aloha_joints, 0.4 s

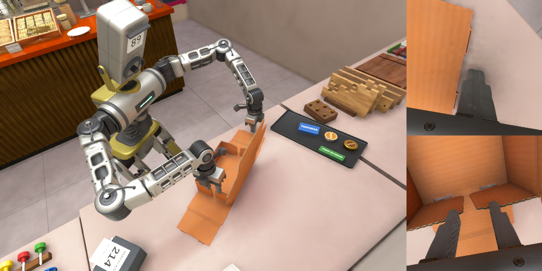R joints 83 36 -83 100 -100 90 -25, 468 -132 88, 11 1 -99, 99 -3 11, 37. L joints 101 49 -122 91 -83 66 -143, 474 287 12, 0 0 -100, 2 100 0, 0. Torso joints 331. Base. Camera 717 -488 829, -41 56 -72, 87 48 -12
[1.759, 0.859, -2.128, 1.594, -1.450, 1.156, -2.489, 0.00, 1.449, 0.634, -1.450, 1.749, -1.752, 1.576, -0.437, 0.33, 0.331, 0.000, 0.000, 0.000]

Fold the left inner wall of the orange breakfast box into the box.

[1.754, 0.829, -2.120, 1.601, -1.449, 1.157, -2.454, 0.00, 1.426, 0.627, -1.467, 1.726, -1.755, 1.564, -0.452, 0.35, 0.330, 0.000, 0.000, 0.000]
